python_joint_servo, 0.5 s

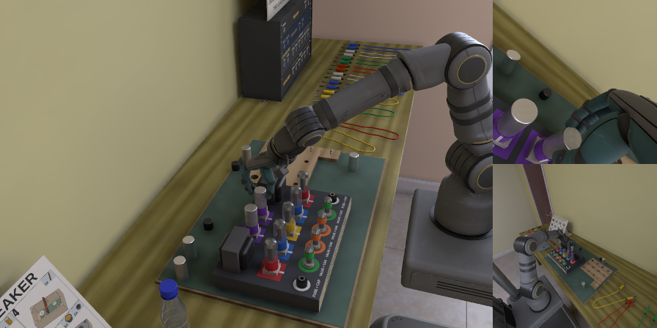R joints -31 13 -2 102 -36 42 65, 502 181 128, -1 1 -100, 97 -23 -1, 29, tips 13 18 105, 18 59 106, 3 60 105. Torso joints 460. Base. Camera 194 988 781, 32 -77 -55, -94 -35 -5
arm.servo_j([-0.543, 0.226, -0.033, 1.783, -0.625, 0.736, 1.133])
arm.gripper.move(0.029)
arm.move_thumb(0.013, 0.018, 0.105)
arm.move_index(0.018, 0.059, 0.106)
arm.move_middle(0.003, 0.060, 0.105)
torso.move(0.460)
base.move(0.000, 0.000, 0.000)

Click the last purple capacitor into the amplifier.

arm.servo_j([-0.569, 0.146, -0.014, 1.824, -0.636, 0.792, 1.155])
arm.gripper.move(0.031)
arm.move_thumb(0.013, 0.017, 0.105)
arm.move_index(0.018, 0.061, 0.105)
